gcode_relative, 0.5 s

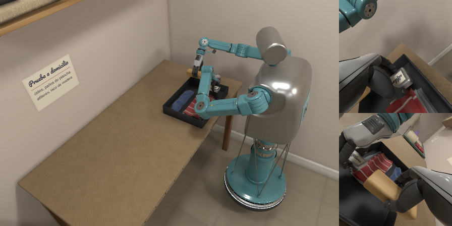R 591 -118 962, 0 0 -100, 0 100 0, 44, tips 15 19 124, 21 77 125, 4 78 124. L 435 -78 917, 0 1 -100, 0 100 1, 45, tips 15 -17 125, 21 -77 125, 4 -78 125. Base. Camera -123 1259 2006, 43 -60 -68, -84 -54 -6

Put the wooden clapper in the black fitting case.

T1 G91 G1 X0.0 Y0.0 Z0.0 A0.0 B0.0 C0.0 S29.5
T2 G91 G1 X-5.9 Y-35.4 Z-24.6 A-0.3 B0.3 C0.0 S30.2
